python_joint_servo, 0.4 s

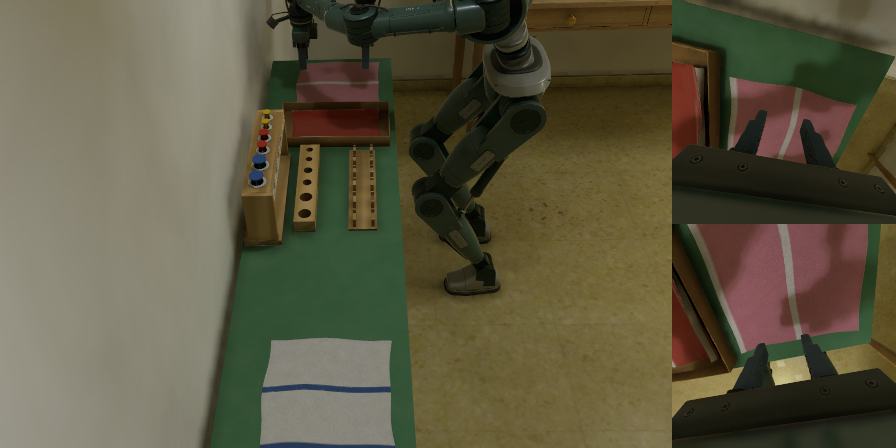R joints 80 24 -94 114 -102 86 -89, 350 -34 97, 0 1 -100, 1 -100 -1, 45. L joints 81 -1 -91 56 82 -85 57, 534 -35 98, 1 2 -100, -1 -100 -2, 46. Torso joints 348. Base. Camera 339 1803 1195, 5 -72 -69, -100 -3 -4
right.servo_j([1.393, 0.411, -1.647, 1.992, -1.784, 1.497, -1.557])
right.gripper.move(0.045)
left.servo_j([1.418, -0.020, -1.582, 0.981, 1.429, -1.489, 1.003])
left.gripper.move(0.046)
torso.move(0.348)
base.move(0.000, 0.000, 0.000)

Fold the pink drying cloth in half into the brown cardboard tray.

right.servo_j([1.336, 0.444, -1.702, 1.985, -1.863, 1.445, -1.578])
left.servo_j([1.355, -0.072, -1.598, 0.905, 1.392, -1.432, 0.988])
